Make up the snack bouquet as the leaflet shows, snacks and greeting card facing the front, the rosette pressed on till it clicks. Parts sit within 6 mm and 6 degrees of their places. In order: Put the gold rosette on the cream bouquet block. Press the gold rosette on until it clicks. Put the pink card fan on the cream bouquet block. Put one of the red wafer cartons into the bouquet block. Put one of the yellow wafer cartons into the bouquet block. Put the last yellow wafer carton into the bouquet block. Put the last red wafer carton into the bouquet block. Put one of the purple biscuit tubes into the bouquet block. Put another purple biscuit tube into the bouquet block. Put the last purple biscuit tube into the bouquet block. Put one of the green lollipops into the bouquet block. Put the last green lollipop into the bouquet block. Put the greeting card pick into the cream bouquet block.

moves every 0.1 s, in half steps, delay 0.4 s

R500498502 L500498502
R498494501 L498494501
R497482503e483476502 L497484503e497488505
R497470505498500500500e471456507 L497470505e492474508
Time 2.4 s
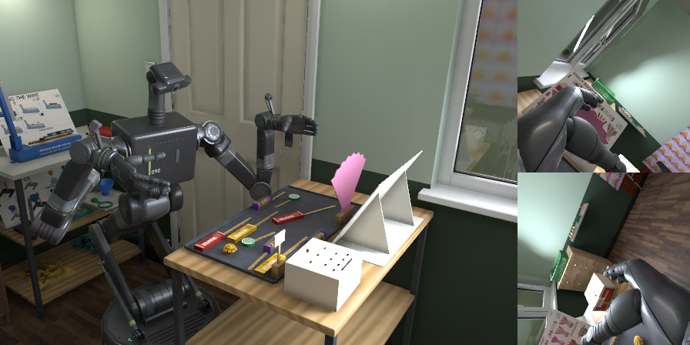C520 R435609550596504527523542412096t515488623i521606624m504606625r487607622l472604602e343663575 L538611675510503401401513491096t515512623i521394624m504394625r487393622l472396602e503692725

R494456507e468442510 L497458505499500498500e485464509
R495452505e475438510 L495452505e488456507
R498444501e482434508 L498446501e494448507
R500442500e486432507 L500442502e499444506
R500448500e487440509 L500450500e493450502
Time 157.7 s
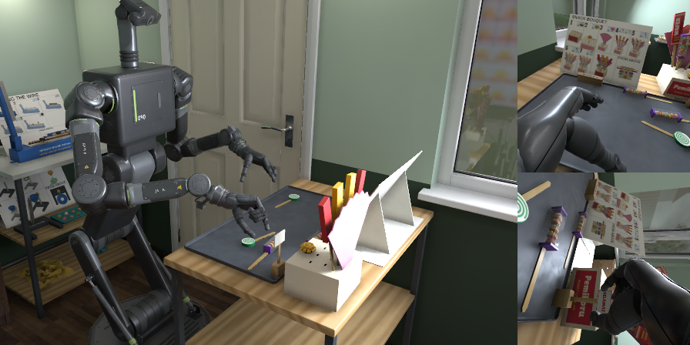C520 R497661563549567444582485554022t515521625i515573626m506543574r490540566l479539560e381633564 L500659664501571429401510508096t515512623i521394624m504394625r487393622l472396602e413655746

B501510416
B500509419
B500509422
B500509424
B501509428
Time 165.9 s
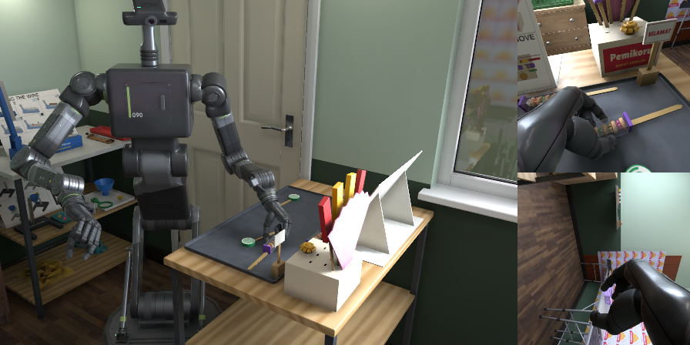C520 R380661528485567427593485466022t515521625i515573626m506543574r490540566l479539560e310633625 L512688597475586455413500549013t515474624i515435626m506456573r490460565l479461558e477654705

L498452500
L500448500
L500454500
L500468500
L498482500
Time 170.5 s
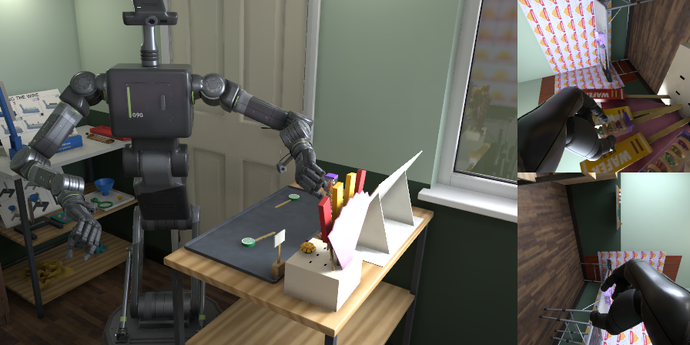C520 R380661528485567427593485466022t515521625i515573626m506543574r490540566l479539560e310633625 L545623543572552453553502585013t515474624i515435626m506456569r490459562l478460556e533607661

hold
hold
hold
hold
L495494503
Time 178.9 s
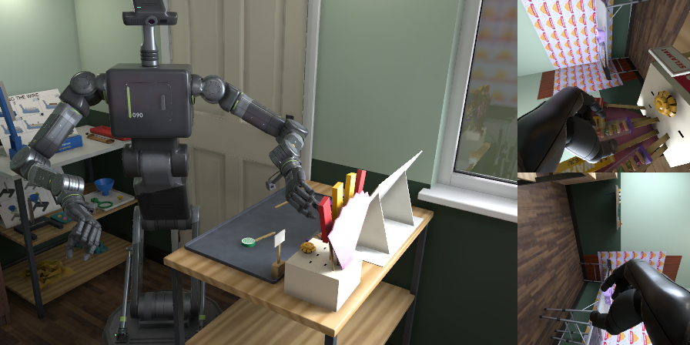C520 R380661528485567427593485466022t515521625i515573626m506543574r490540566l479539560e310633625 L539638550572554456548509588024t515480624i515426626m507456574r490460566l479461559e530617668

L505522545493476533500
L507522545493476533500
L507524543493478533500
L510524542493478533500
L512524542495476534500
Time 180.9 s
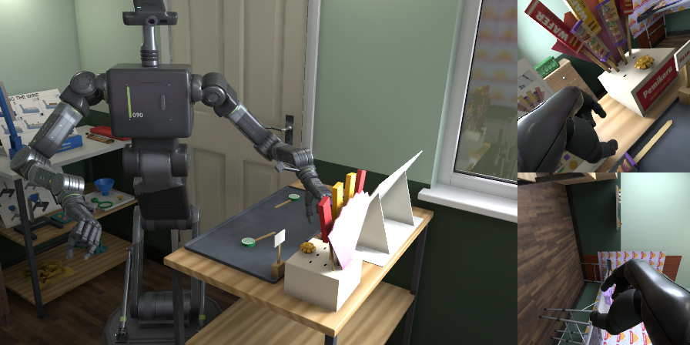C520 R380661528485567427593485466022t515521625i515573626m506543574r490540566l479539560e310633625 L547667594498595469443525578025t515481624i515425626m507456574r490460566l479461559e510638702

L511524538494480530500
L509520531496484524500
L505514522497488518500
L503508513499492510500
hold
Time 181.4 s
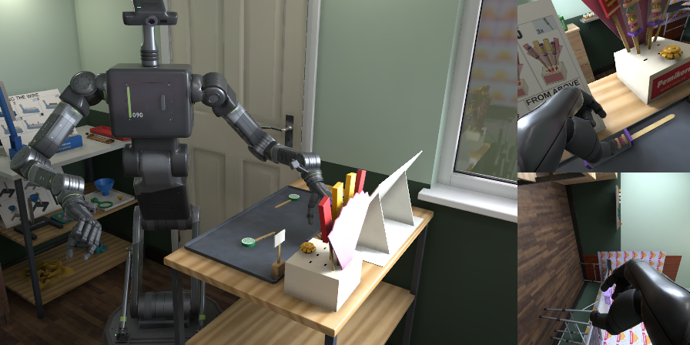C520 R380661528485567427593485466022t515521625i515573626m506543574r490540566l479539560e310633625 L550674605477589461424508564025t515481624i515425626m507456574r490460566l479461559e505640707

hold
hold
hold
hold
L499498496
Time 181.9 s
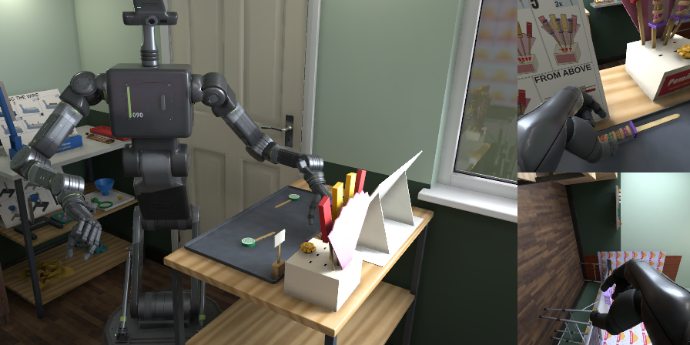C520 R380661528485567427593485466022t515521625i515573626m506543574r490540566l479539560e310633625 L551677609471586458418500558025t515481624i515425626m507456574r490460566l479461559e502641709

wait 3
L494504499t500497500i500503500
L493514496t500495499i500505499r500500499
L489528493t500497500i500503500r499500500
L488536489500500502500t500497499i500504499r500500499
L486538488t500501500i500499500r500500501
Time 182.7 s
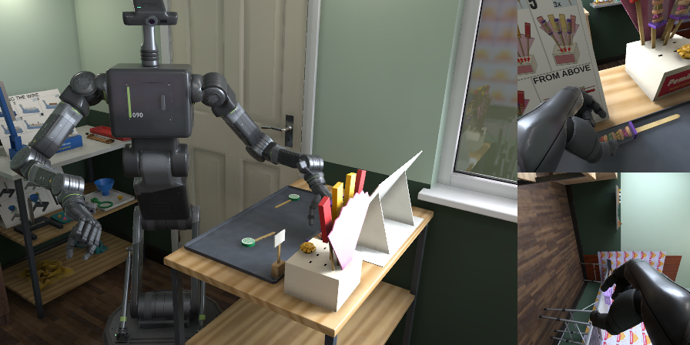C520 R380661528485567427593485466022t515521625i515573626m506543574r490540566l479539560e310633625 L551677608471586458418500558025t515481624i515425626m507456574r490460566l479461559e503641709

L490532489i500499500
L492524492
L495512495
L496504499
hold
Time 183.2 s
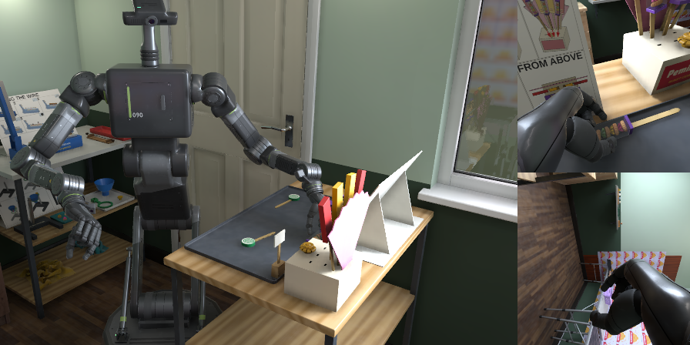C520 R380661528485567427593485466022t515521625i515573626m506543574r490540566l479539560e310633625 L549685606470585458418500558019t515477624i515429625m507456574r490460566l479461559e500644707

Lt500498500i500502500
Lt500496500i500504500
hold
L498500500t500497500i500504500
Lt500497501i499500500
hold
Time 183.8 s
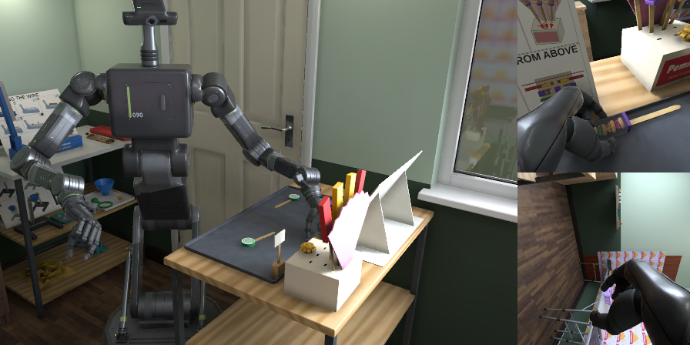C520 R380661528485567427593485466022t515521625i515573626m506543574r490540566l479539560e310633625 L548688605470585458418500558019t515477624i515429625m507456574r490460566l479461559e499645706

Lt500496500i500499500
Lt500495500
Lt500495500
Lt500500499i500501500
Lt500498499i500505499m500500499r500500498l500500499
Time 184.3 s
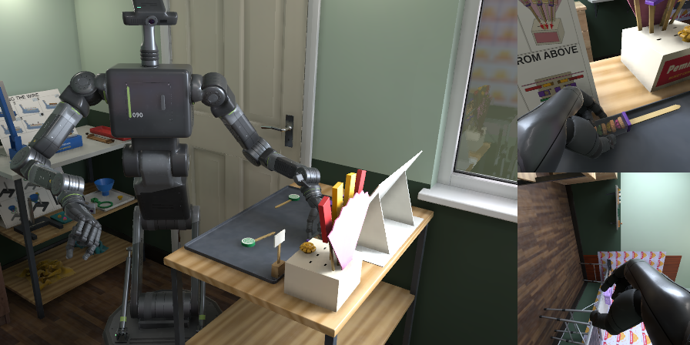C520 R380661528485567427593485466022t515521625i515573626m506543574r490540566l479539560e310633625 L548688605470585457418500558014t515472625i515430626m507456574r490460566l479461559e499645705

Lm500500498r500500497l500500498
Lt500497499m500500497
L498496500m500500497r500500498l500500498
L498488500r500499498
L498474500
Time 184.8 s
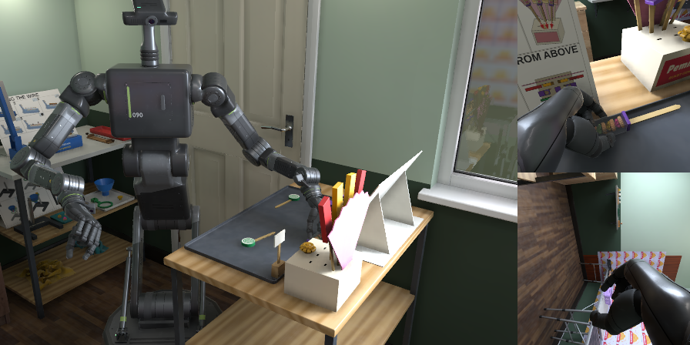C520 R380661528485567427593485466022t515521625i515573626m506543574r490540566l479539560e310633625 L548688605470585458418500558012t515470624i516430625m507456573r490460565l479461559e499645706

L498460500
L498448500
L498444500
L498452500
L498468500
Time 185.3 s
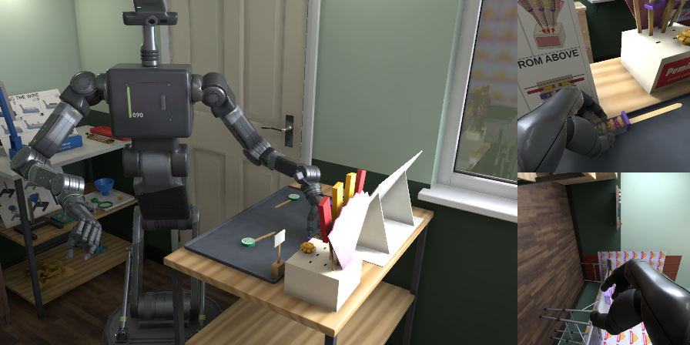C520 R380661528485567427593485466022t515521625i515573626m506543574r490540566l479539560e310633625 L548685605470586458418500558011t515470624i515431625m507456570r490459562l478461556e500644706

L498482500
L498492500
hold
hold
L491492496501504496500
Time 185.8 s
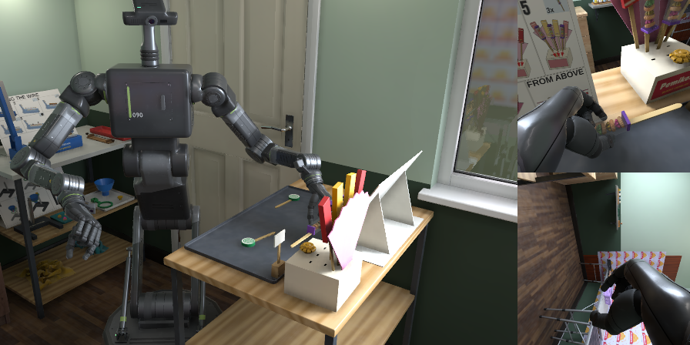C520 R380661528485567427593485466022t515521625i515573626m506543574r490540566l479539560e310633625 L548675605470586458418500558011t515470624i515431625m507456570r490459562l478461556e502642707

L482484489502508490500
L470470482506514485500
L457460475507520479500
L446452468508524475500
L440448462509526471500
L438444459509526471500
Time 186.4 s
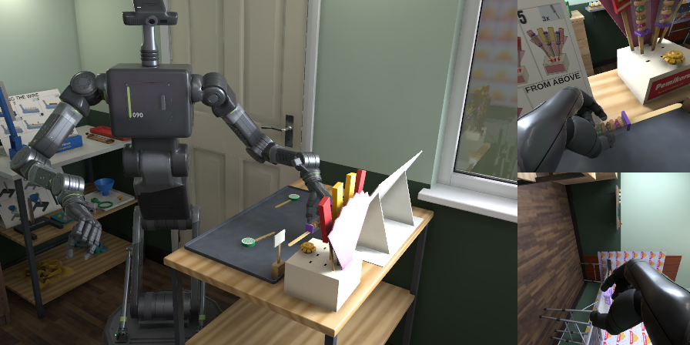C520 R380661528485567427593485466022t515521625i515573626m506543574r490540566l479539560e310633625 L546673604472587460421502561011t515470624i515431625m507456570r490459562l478461556e503642707

L437442457509528471500
L438442451509528471500
L442440446509528471500
L447440441509526471500
L452442438510526470500
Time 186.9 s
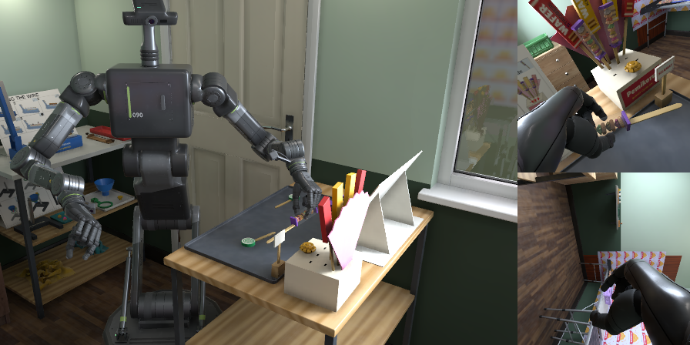C520 R380661528485567427593485466022t515521625i515573626m506543574r490540566l479539560e310633625 L533661596486595472437514577011t515470624i515431625m507456570r490459562l478461556e508639704

L459444434508528469500
L466446431508528469500
L473450429507526471500
L479452431508524469500
L482456433508524469500
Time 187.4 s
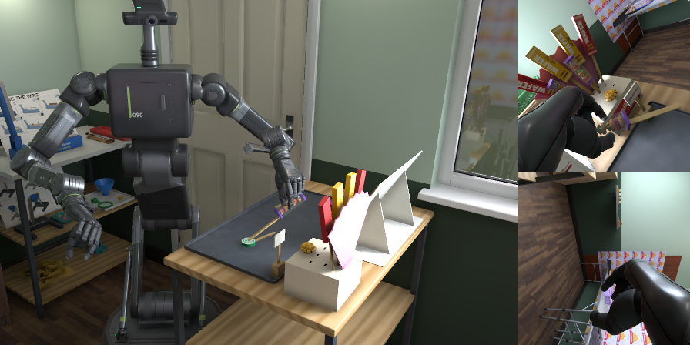C520 R380661528485567427593485466022t515521625i515573626m506543574r490540566l479539560e310633625 L520646582506598481462520590011t515470624i515431625m507456570r490459562l478461556e520632688

L485458436506526469500
L489462439506526469500
L490464442508524469500
L493468447508524469500
L496472450508524467500
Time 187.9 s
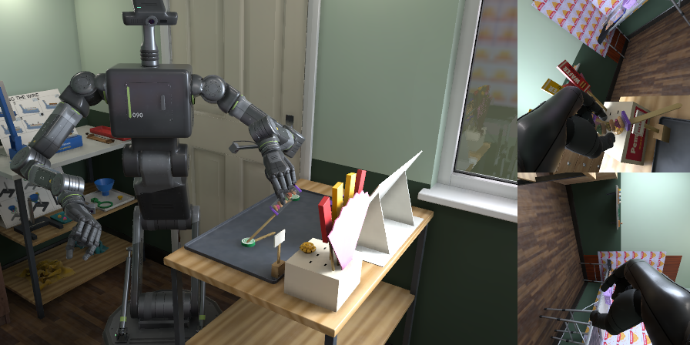C520 R380661528485567427593485466022t515521625i515573626m506543574r490540566l479539560e310633625 L515635564529594485489519598011t515470624i515431625m507456570r490459562l478461556e527622666

L502476453507524467500
L506478454507524467500
L509482457508524467500
L513484458508522467500
L521486458508522467500
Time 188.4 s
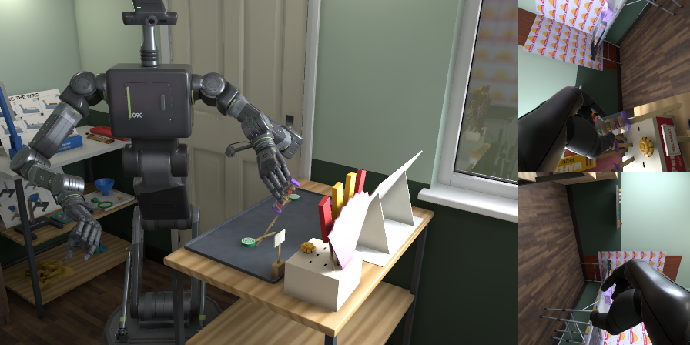C520 R380661528485567428593485466022t515521625i515573626m506543574r490540566l479539560e310633625 L515627549552584483515511598011t515470624i515431625m507456570r490459562l478461556e524617649

L525490459508524467500
L533492459508524467500
L541496459508522467500
L547502462507520471500
L543508468508518475500
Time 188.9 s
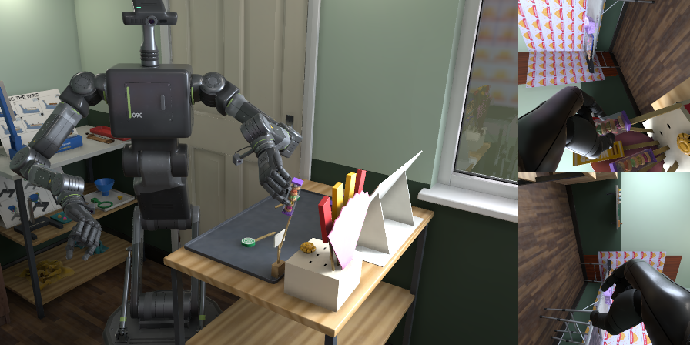C520 R380661528485567427593485466022t515521625i515573626m506543574r490540566l479539560e310633625 L520623537570568476536496593011t515470624i515431625m507456570r490459562l478461556e521613640

L535516478504514483500
L523520489502508490500
L515518500
L508512502
L501506502499500498500
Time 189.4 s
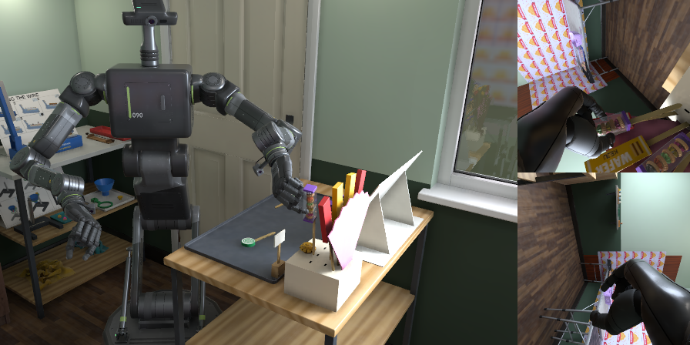C520 R380661528485567427593485466022t515521625i515573626m506543574r490540566l479539560e310633625 L531623527580551468548478585011t515470624i515431625m507456570r490459562l478461556e521609636

hold
hold
hold
hold
L497496503
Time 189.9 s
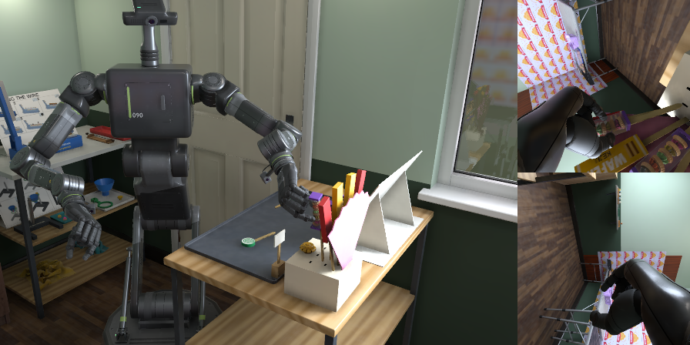C520 R380661528485567427593485466022t515521625i515573626m506543574r490540566l479539560e310633625 L534628526581548466549476584011t515470624i515431625m507456570r490459562l478461556e521610636

L497494505
hold
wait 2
L500502502
L501506502
L501508502
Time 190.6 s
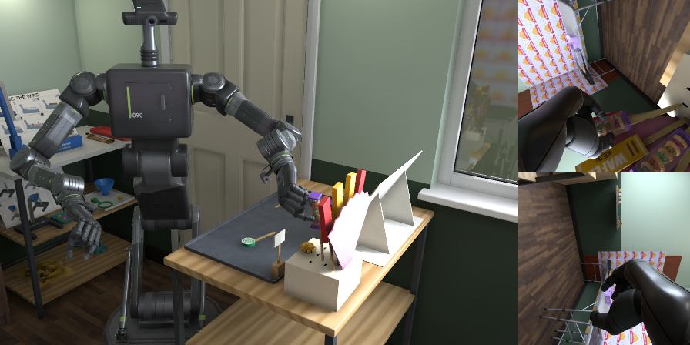C520 R380661528485567427593485466022t515521625i515573626m506543574r490540566l479539560e310633625 L534627526581548466549476584011t515470624i515431625m507456570r490459562l478461556e521610637

L501504502
L500502502500500498500
hold
hold
hold
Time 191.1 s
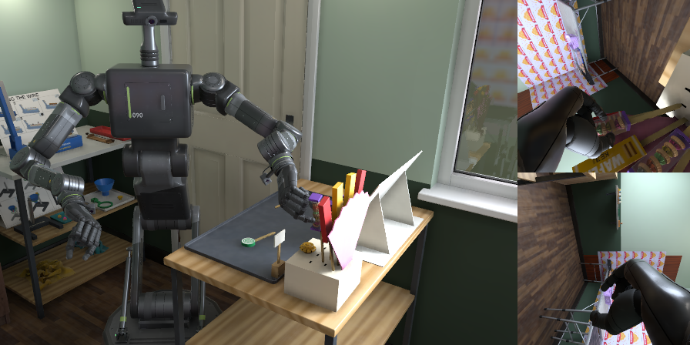C520 R380661528485567427593485466022t515521625i515573626m506543574r490540566l479539560e310633625 L534629526581548466549476584011t515470624i515431625m507456570r490459562l478461556e521610637

L500498502
L501500502498500501500
L503500503
L501500502
L502500500
L502502500
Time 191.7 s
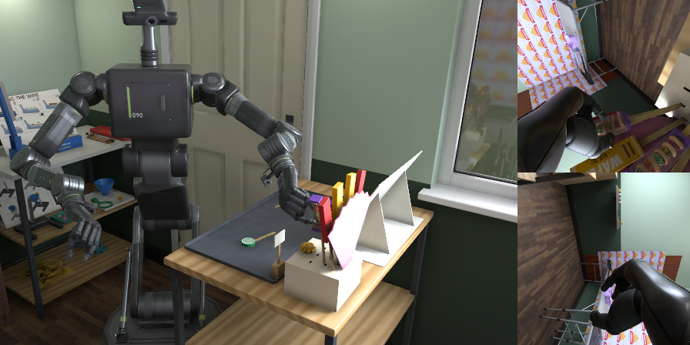C520 R380661528485567427593485466022t515521625i515573626m506543574r490540566l479539560e310633625 L535629526581547466549476584011t515470624i515431625m507456570r490459562l478461556e521610637

hold
L500500502
L499502504
L497506505
hold
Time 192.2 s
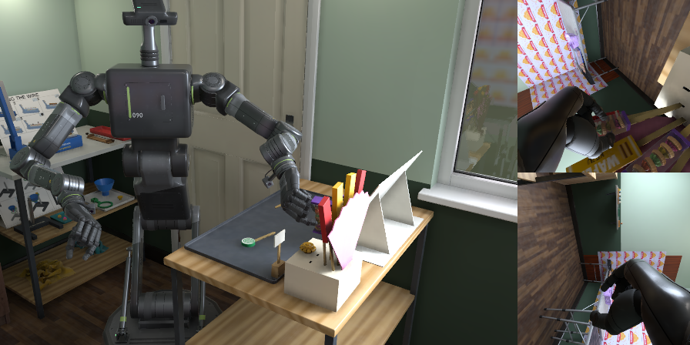C520 R380661528485567427593485466022t515521625i515573626m506543574r490540566l479539560e310633625 L536631526581548466549477584011t515470624i515431625m507456570r490459562l478461556e521611637

L497498503
hold
hold
hold
L499504504t500496499i500505499m500500499r500500499l501499499
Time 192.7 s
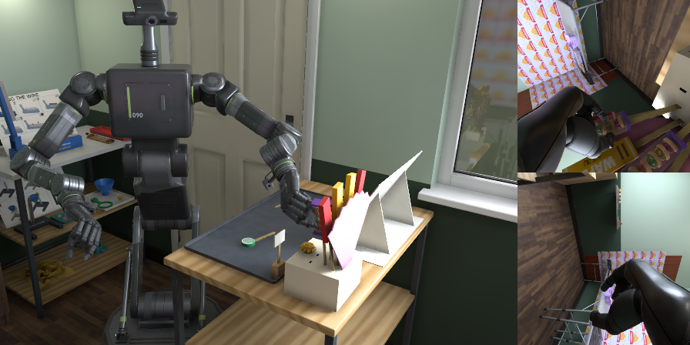C520 R380661528485567427593485466022t515521625i515573626m506543574r490540566l479539560e310633625 L536632526581548466549477584011t515470624i515431625m507456570r490459562l478461556e521611638

L500512506
L502524509
L502532509m500500499
L503536511
L501532511
L502522509
L499512504t500497500i501503500
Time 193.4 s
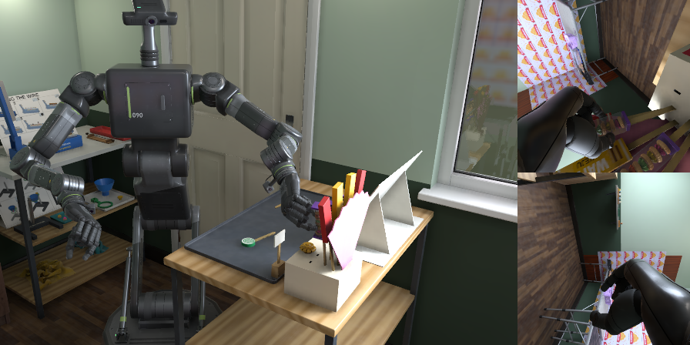C520 R380661528485567427593485466022t515521625i515573626m506543574r490540566l479539560e310633625 L537636527581548466549477584011t515470624i515431625m507456569r490459561l479460555e521612639

L499504504t500499500i500501500
Lt500501500i500499500
Lt500501500
Lt500502500i500498500
Lt500503500i500497500
